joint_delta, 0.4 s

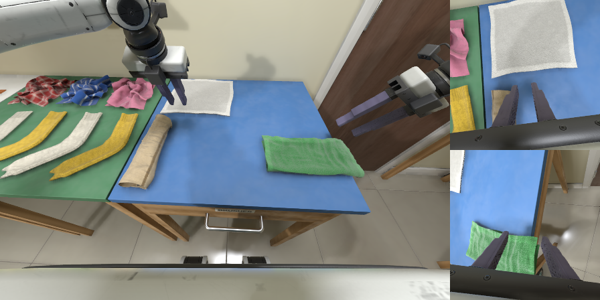R joints 107 74 -104 84 -59 79 12, 489 -377 862, 15 48 -87, -3 -87 -49, 72. L joints 107 35 -95 96 85 -82 59, 566 149 902, 38 -2 -93, -4 -100 0, 29. Torso joints 219. Base. Head 0 52. Camera 145 0 1181, 62 0 -78, 0 -100 0

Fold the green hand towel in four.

R424514516323678600322489 B500500500 E501500
